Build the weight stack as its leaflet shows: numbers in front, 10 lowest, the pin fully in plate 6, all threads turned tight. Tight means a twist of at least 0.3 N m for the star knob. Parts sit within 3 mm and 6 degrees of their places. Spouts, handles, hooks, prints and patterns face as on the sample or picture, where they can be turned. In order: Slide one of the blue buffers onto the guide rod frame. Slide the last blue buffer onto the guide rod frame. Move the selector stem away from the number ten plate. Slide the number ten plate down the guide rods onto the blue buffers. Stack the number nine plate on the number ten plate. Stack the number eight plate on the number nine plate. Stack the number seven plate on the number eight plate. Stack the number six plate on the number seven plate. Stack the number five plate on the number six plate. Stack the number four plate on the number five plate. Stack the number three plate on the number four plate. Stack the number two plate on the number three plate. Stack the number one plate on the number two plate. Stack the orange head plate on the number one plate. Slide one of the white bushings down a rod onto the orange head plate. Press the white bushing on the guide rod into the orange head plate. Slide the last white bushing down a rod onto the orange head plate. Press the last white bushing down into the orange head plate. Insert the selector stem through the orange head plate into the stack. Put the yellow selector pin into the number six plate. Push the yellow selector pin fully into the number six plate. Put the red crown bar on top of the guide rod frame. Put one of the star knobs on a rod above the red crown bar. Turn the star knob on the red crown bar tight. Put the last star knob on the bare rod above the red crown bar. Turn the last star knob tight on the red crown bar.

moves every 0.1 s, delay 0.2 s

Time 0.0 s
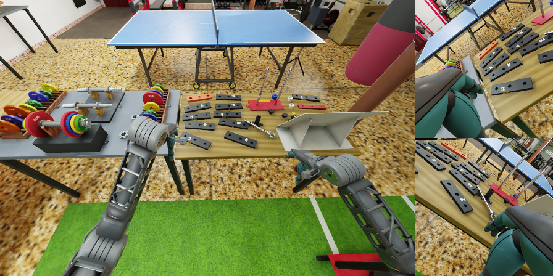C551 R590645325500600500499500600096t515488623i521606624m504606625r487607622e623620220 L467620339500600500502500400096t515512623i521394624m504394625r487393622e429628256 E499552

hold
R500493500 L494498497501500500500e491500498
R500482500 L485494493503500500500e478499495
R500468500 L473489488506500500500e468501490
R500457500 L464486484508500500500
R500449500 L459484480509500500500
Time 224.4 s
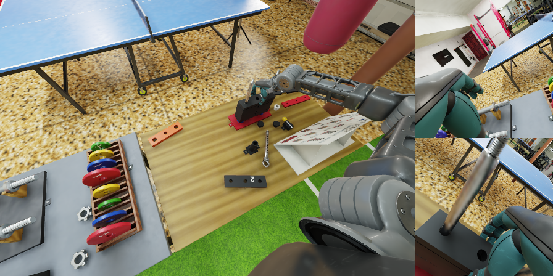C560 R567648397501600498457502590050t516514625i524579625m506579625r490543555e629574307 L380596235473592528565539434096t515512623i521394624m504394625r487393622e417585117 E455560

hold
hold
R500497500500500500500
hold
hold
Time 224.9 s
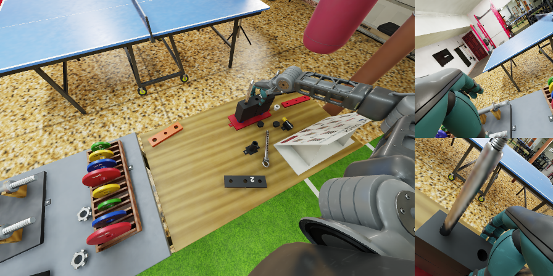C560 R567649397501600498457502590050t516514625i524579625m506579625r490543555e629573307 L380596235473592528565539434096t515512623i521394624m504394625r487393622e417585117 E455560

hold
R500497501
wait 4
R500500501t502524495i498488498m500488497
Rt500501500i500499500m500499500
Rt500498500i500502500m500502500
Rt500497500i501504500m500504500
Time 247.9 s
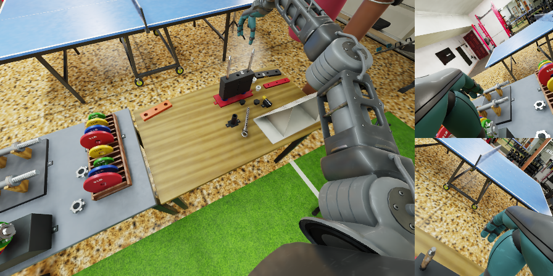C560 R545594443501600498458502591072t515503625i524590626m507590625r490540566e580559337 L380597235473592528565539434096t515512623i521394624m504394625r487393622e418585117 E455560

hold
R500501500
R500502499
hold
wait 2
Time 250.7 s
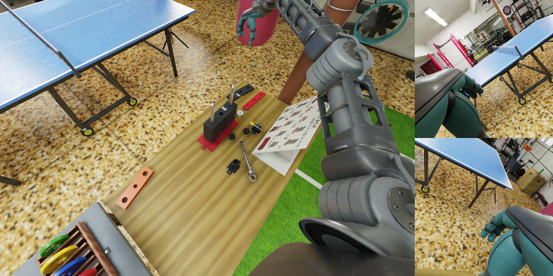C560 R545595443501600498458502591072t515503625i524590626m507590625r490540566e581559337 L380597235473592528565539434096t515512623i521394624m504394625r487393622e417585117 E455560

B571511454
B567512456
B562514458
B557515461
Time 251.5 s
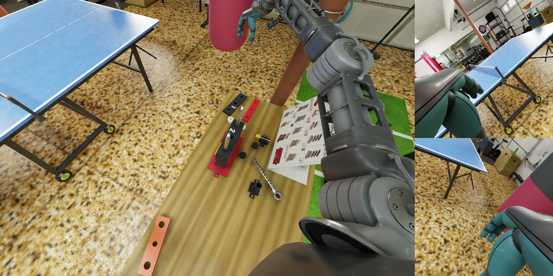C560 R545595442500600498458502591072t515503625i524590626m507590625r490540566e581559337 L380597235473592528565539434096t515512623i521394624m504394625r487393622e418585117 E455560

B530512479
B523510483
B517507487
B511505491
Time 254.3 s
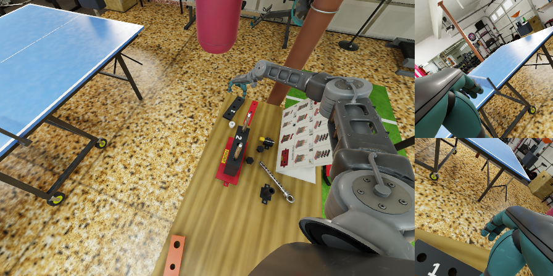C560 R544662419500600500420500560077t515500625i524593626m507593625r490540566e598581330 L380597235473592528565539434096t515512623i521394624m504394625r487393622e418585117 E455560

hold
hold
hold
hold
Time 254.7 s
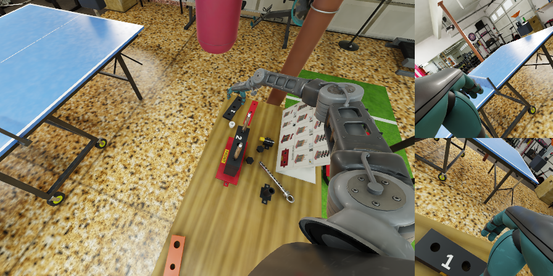C560 R544670416500600500417500556077t515500625i524593626m507593625r490540566e597584330 L380597235473592528565539434096t515512623i521394624m504394625r487393622e418585117 E455560

R500510500t500503500i500497500m500498500
R500521500500499500500t500509501m500496500r500500499
R499528499t500504500r500499500
R500527499t501510500i500496500m500495499r500500499e485514502
R500524500t501524497i499488500m500487498r500500497
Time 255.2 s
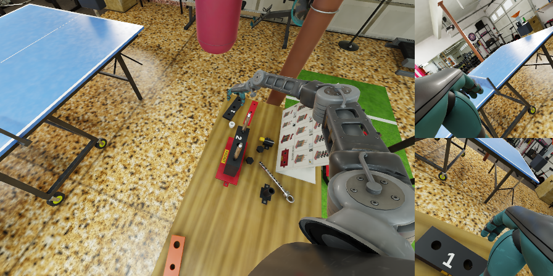C560 R544673416500600500417500555072t515503625i524591626m507591625r490540566e595586330 L380597235473592528565539434096t515512623i521394624m504394625r487393622e418585117 E455560

R500520501t500504500i500498500m500497500r500501500
R500514500t499490500i500503500m500504501r500500501
R500511499500500500500t499484500r500500502
Rt498483500
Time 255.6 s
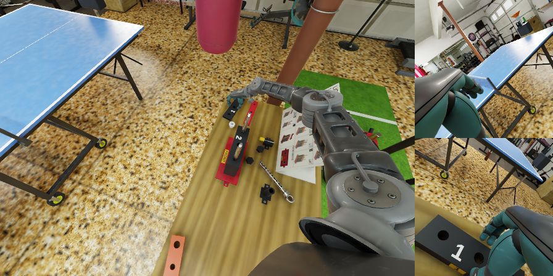C560 R544683416500600500417500555047t516519624i523582626m507581624r490540564e589592331 L380597235473592528565539434096t515512623i521394624m504394625r487393622e418585117 E455560

R503512494t498500501i500498500m500495500
Rt498503501m500495500
R504512494t498504501m500495500
Rt498503500i500497499m500495499
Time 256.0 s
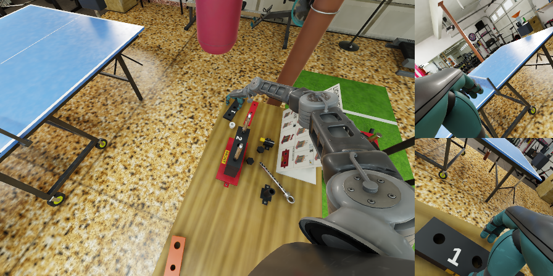C560 R543683417500600500417500556060t517512624i523588626m507587626r490540566e587593330 L380597235473592528565539434096t515512623i521394624m504394625r487393622e418586117 E455560

Rm500495499
Rt498502500i500496500m500495500
Ri500495500m500496500
Rt498497501i500495500m500496500
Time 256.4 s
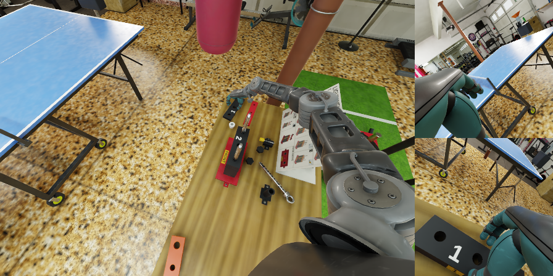C560 R544683417501600499417501556050t517516624i523584625m507580625r490540566e587593331 L380597235473592528565539434096t515512623i521394624m504394625r487393622e418586117 E455560

Ri500495500m500495500
Rt498497501i500495500m500501500
Ri500495500m500501500
Ri500495500
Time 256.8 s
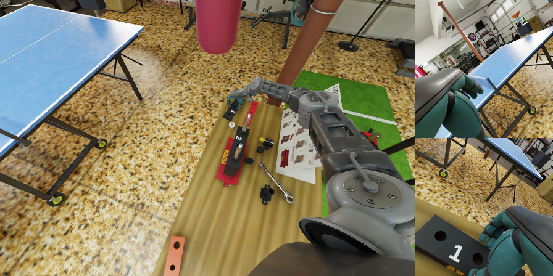C560 R544683417501600499417501556046t517517624i523579625m506576625r490540566e587593331 L380597235473592528565539434096t515512623i521394624m504394625r487393622e418586117 E455560

Ri500499500
Rt499506500i500497499m500497499r500500499
hold
Rm500497500r500500498
Rt499506500
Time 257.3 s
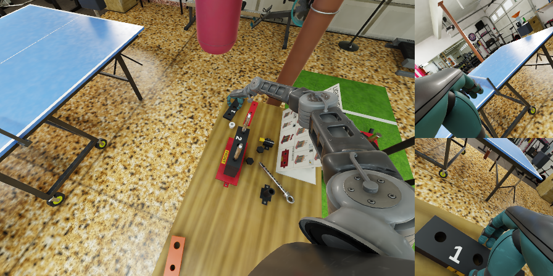C560 R543683417501600499417501556045t516516624i523574625m507577625r490540566e587593331 L380597235473592528565539434096t515512623i521394624m504394625r487393622e418586117 E455560

hold
Rr500500499
R500510494t499504500i500497500
R500502494t500501500i500499500m500499500
R500492496t500499500i500501500m500501500r500500501
R500478498t501496500i500503500m500503500
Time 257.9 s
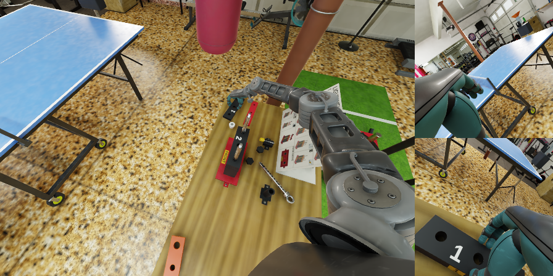C560 R544683417501600499417501556043t516517623i523575625m507575625r490540563e587593330 L380597235473592528565539434096t515512623i521394624m504394625r487393622e418586117 E455560

R500466503t500491500i500509500m500509500
R501467505500501500500t500484501i500517500m500517500r500500501
R500477503t499487501r500500501
R499489500i500509500r500500502
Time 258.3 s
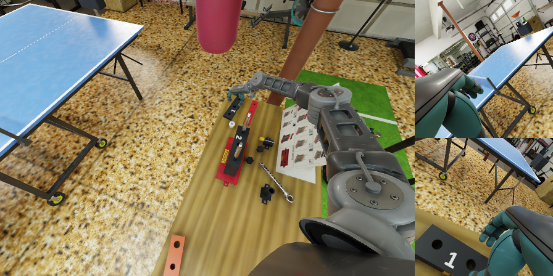C560 R543675417500600500417500555050t516514623i524578625m507579625r490540564e592588331 L380597235473592528565539434096t515512623i521394624m504394625r487393622e418585117 E455560

R499496500
hold
hold
hold
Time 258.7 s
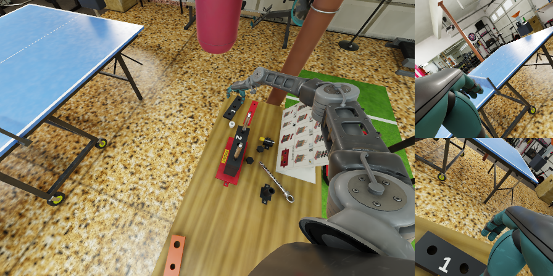C560 R543669418501600499417501556077t515501624i524593625m507593625r490540566e594585331 L380597235473592528565539434096t515512623i521394624m504394625r487393622e418585117 E455560

R501513498500499500500t500501500i500499500
R501525497500498500500t500509501i500495501m500496500r500500499
R501532496500498500500t500504500i500496500r500499500
R501529497500498500500t500514500i500493500m500493500r500500499e485516501
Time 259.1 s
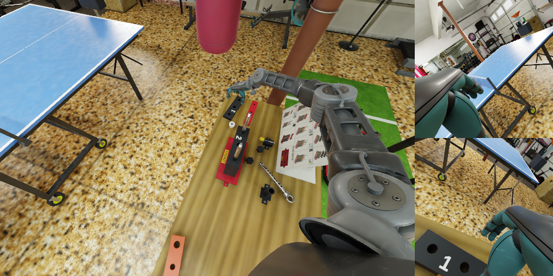C560 R544672418500600499417501555077t515501624i524593625m507593625r490540566e594585331 L380597235473592528565539434096t515512623i521394624m504394625r487393622e418585117 E455560

R501525499t500499499i500499499m500498500r500500501e485514500
R500519500i500501500e487512500
R500513500
R500507500t500497500m500501500
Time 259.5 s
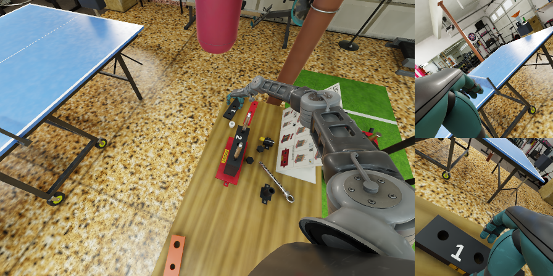C560 R544683417500600499415501553063t515509624i524587625m507588625r490540566e588592331 L380597235473592528565539434096t515512623i521394624m504394625r487393622e417585117 E455560

hold
hold
Rt500506500i500495500m500495500
hold
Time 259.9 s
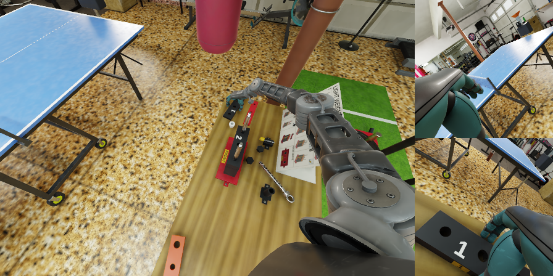C560 R544685417500600499415501553069t515505624i524589625m507588625r490540567e585594331 L380597235473592528565539434096t515512623i521394624m504394625r487393622e418585117 E455560

Rt500506500i500495500
Rt500505500i500495500m500495500
Rt500504500i500495500m500495500
Rt500499500i500495500m500495500
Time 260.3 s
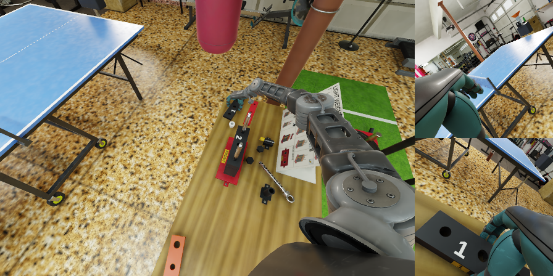C560 R544685417500600499415501553058t515510624i524584625m507584625r490540567e585594331 L380597235473592528565539434096t515512623i521394624m504394625r487393622e418585117 E455560

Ri500495500m500495500
Ri500495500m500501500
Rt501517498i500494499m500494499r500500498
R501501499500500500500t502535493i499487497m499487496r500500497
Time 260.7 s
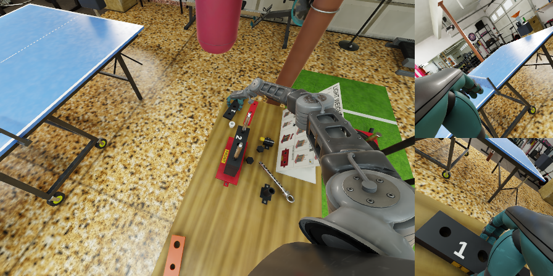C560 R544685417500600500415501553054t515510624i524579626m507579625r490540567e586594331 L380597235473592528565539434096t515512623i521394624m504394625r487393622e418585117 E455560

Rt504546486i498480495m499479493r500500497
Rt504543487i498479496r500500497
Rt504544486i498477495m499477493r500500497
Rr500500497
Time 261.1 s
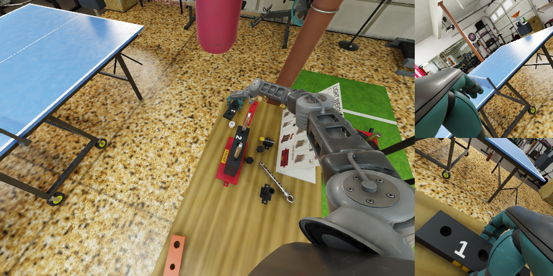C560 R544686417500600500415500553050t515514624i524579625m506579625r490540564e586594331 L380597235473592528565539434096t515512623i521394624m504394625r487393622e417585117 E455560

Rr500500497
R500498500
R500488500m500478493r500501497
R500475500500499500500
